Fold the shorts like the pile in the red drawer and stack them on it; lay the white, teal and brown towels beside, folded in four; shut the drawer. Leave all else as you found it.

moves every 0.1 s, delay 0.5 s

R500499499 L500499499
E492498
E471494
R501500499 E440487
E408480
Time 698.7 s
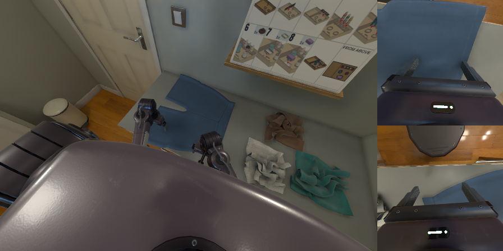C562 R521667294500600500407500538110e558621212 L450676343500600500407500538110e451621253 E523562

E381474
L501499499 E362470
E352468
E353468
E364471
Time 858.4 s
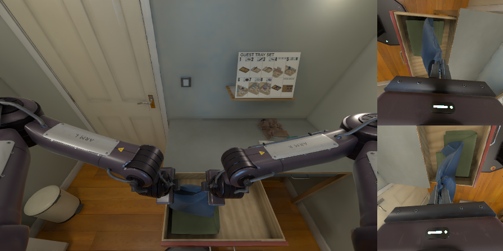C543 R518640302482593531501531405007e599550294 L486635301517594531499469595004e408543297 E500543

R500510488498500500500 L500510488498500500500
R500508488 L500509488
R500504492499500499500 L500505492499500500500
R500501497
hold
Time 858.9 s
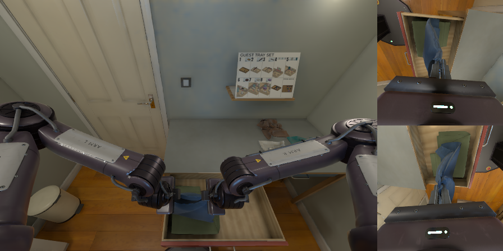C543 R519646295482594527501528404007e598554295 L486642295517595528499472596004e410546299 E500543

hold
hold
L500499499
hold
L500500500
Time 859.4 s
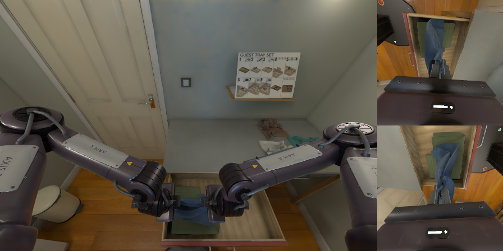C543 R519650291482595525501526403007e597557296 L486645291517595525499474597004e411550300 E500543

hold
L500499499
hold
hold
hold
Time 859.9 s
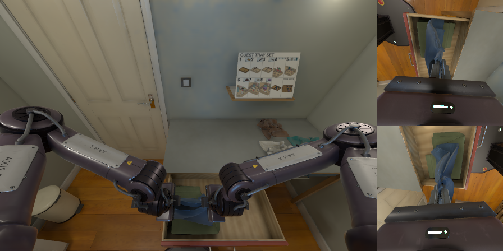C543 R519650291482595525501526403007e597557296 L486645291517595525499474597004e411550300 E500543

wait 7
R506500498 L506501497
R512500496e517497490 L512502495
R516501495e519497487 L515502495
R516501495e519498486 L516502495
R515501496499499500500e518498484 L515502495
R514500496e518497484 L514501496
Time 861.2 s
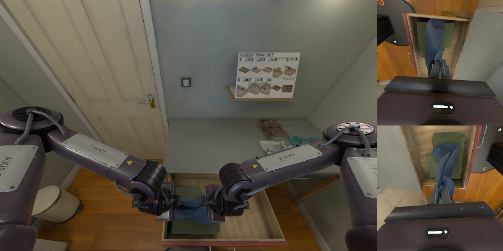C543 R519650291483595525501526403007e597557296 L486645292517595525499474597004e411550300 E500543

R513501496e518499483 L513502495499500500500
R513501496e518499482 L513502495
R513501496e517500481 L514502495
R514501495e518504477 L514503495
R514502495e519506475 L513504495
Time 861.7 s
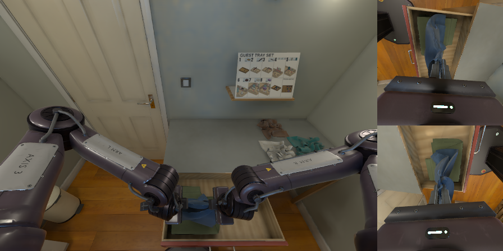C543 R526651290482595524501525403007e606556288 L493647290517595525499474597004e421552304 E500543

R513503496 L512504495
R513504496 L512505495
R512504496 L512505496500500499500
R512503496 L512505496
R513503496e512504472 L512505496
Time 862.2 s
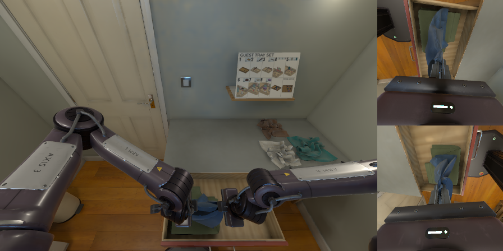C543 R534652288482595524502524403007e617557277 L501649288517596524499475597004e432554306 E500543

R513504495 L512505495e516504499
R513504495 L512504495e515501500
R513503496 L512505495
R512503496 L511505496
R506502497 L506502498
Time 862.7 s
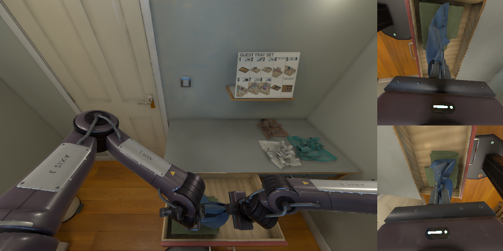C543 R542655287482595524502525403007e624558264 L509652286517595524499475597004e440558307 E500543

R501500499 L501500498
hold
hold
hold
hold
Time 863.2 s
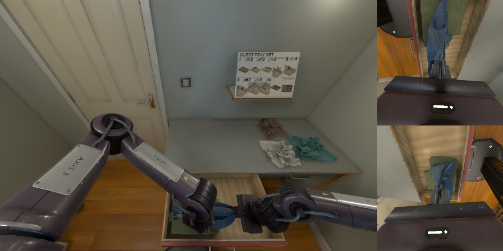C543 R549657285482595524502524403007e629558251 L516655284517595524499475597004e448560307 E500543

hold
hold
hold
hold
hold
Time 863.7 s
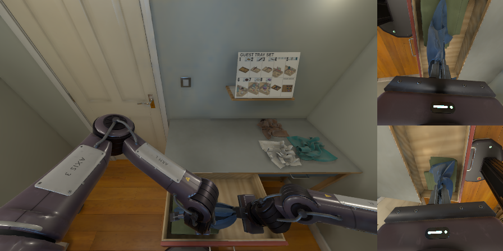C543 R550657285482595524502525403007e629558250 L516655284517595524499475597004e449561307 E500543

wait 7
R491489505501500500500 L491489506501500500500
R483480512502500500500 L483480513502500500500
R480477515503500500500 L480477515503500500500
R480478515503500500500 L480477515503500500500
R481478514502501500500 L481477514502500500500
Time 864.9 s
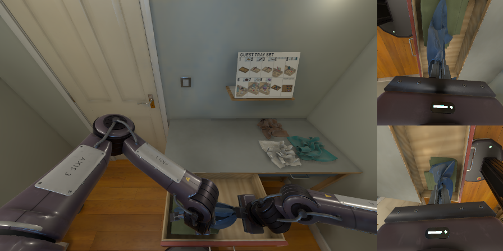C543 R550657285482595524501525403007e629558250 L516655284517595524499475597004e449561307 E500543

R481477513502501499500 L482477513502500501500
R481477513503500499500 L481477514503500501500e479476496
R482477514503500500500 L481477514503500500500e479466493
R481478514503500500500e483485526 L481477514503500500500e477469490
R481477514503500500500 L482477514503500500500
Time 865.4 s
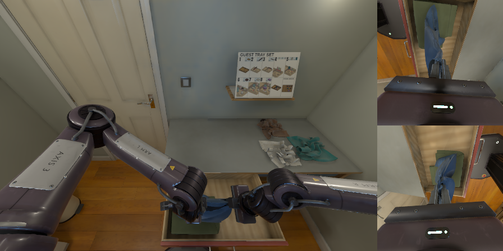C543 R541647292482594528501529404007e626557261 L508644291517594528499471596004e439553307 E500543

R485475516505500500500 L485476516505500500500
R488474518506500500500 L488474518506500500500
R491473518507500500500 L491472519507500500500
R491473519507500500500 L491472518507500500500
R491472519507500500500 L491472518507500501500
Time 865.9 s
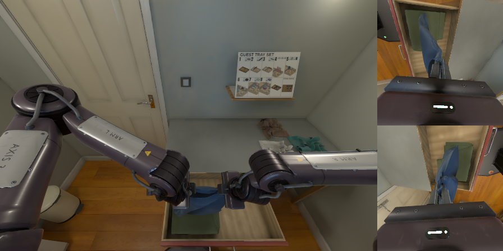C543 R531635300482593533501533406007e616551278 L498632300517593533499467594004e426539304 E500543

R491472519507500499500 L491473519507499500500
R490473518507500499500e490484506 L490473519507499500500e485487488
R489472519507500500500e490478504 L490472519507500500500e485486486
R490472518507500500500e491475501 L491472518507500500500e487481484
R491472518508500500500e492481501 L491472518508500500500e489481484
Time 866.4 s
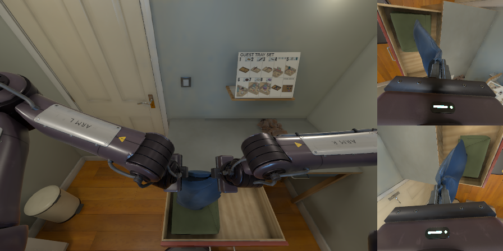C543 R525620311482588543501544410007e610544285 L492617311517588544499456590004e415530298 E500543

R495472519509500500500e496488499 L495472519509500500500e492487488
R499472520511500500500e500492497 L498471521511500500500e496491492
R501472521512501500500e502494497 L500471521512500500500
R501471522512501500500e501494497 L501472521511500500500
R500471521512500500500e502495496 L500472521511500501500
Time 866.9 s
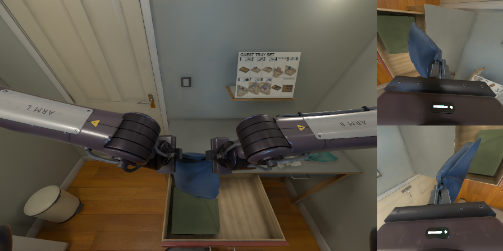C543 R520605322482582554501555417007e604533287 L487602322516582555499444583004e408522291 E500543

R499473519511500500500e503496496 L499473519511500500500
R500483510507500500500 L500482510507500500500
R500493502 L500494502503500500500
L500499498
hold
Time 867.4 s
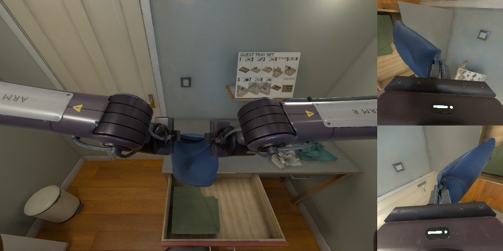C543 R520590335482569570500571430007e603527286 L486587334516569570499429570004e405516285 E500543

hold
hold
R499500497
hold
hold
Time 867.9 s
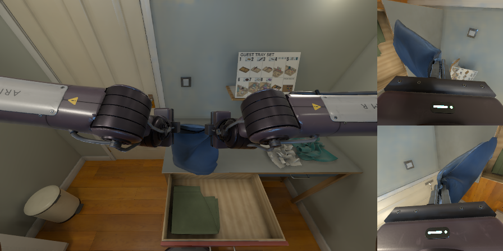C543 R520584339482563575500577436007e604526285 L486581339516563576499423564004e405514284 E500543

hold
hold
hold
hold
hold
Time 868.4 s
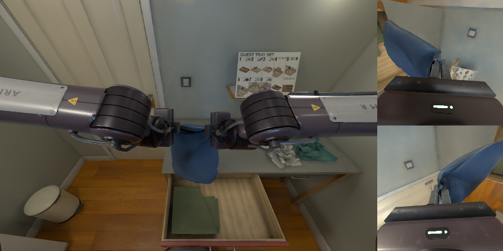C543 R520584339482563575500577436007e604526285 L486581339516563576499423564004e405514284 E500543

hold
hold
hold
hold
hold
